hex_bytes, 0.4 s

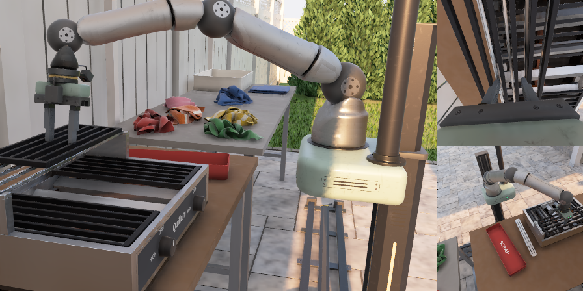R -348 256 1000, -4 98 -17, 97 0 -24, 46. Camera 441, 1 26 97, 100 -3 0

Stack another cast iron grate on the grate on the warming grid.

7E980B773800800800956
